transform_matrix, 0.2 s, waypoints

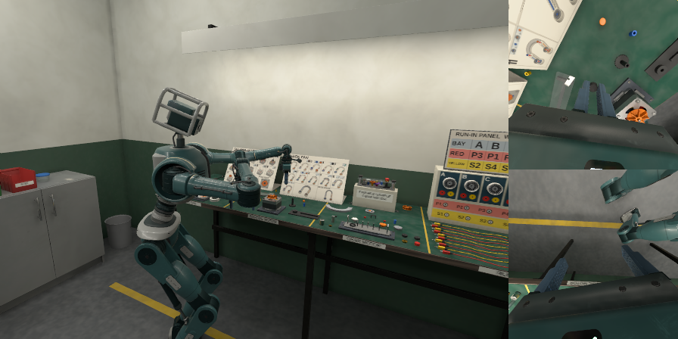R 319 -41 127, 2 0 -100, -97 26 -2, 100. L 598 378 133, 3 0 -100, -11 -99 0, 15. Base. Camera 314 -1285 611, 5 97 -23, 100 -4 2
right matrix: -0.255 -0.967 0.018 0.319 -0.967 0.255 -0.004 -0.041 0.000 -0.018 -1.000 0.127; gripper: 0.100
left matrix: 0.994 -0.106 0.028 0.598 -0.106 -0.994 0.000 0.378 0.028 -0.003 -1.000 0.133; gripper: 0.015
base: 0.000 0.000 0.000

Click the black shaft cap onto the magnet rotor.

right matrix: -0.255 -0.967 0.018 0.319 -0.967 0.255 -0.004 -0.041 0.000 -0.019 -1.000 0.127
left matrix: 0.965 -0.260 0.028 0.582 -0.260 -0.966 -0.004 0.356 0.028 -0.003 -1.000 0.138; gripper: 0.007
